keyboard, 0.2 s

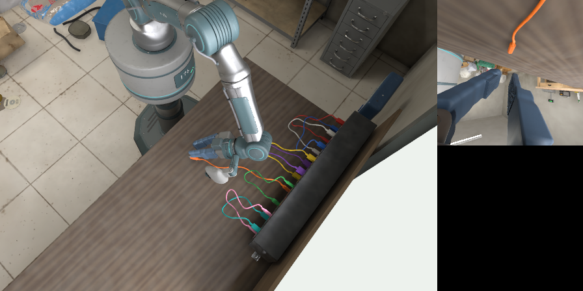R -73 991 384, -85 52 10, -20 -15 -97, 19. Base. Camera 1067, 1 92 38, 100 -1 0

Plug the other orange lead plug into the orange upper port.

> f28 s2 i1 e1 j2
